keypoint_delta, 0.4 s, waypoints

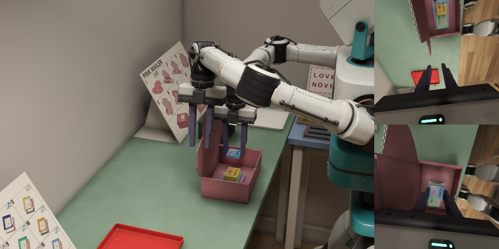R 145 863 1550, 1 100 1, 95 0 -31, 44. L 30 733 1368, -5 98 -21, 96 -2 -29, 33. Base. Camera 969, 0 44 90, 100 1 0

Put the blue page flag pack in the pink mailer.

R479502427503499497496500502 L500500500500499500500499500 B500500500
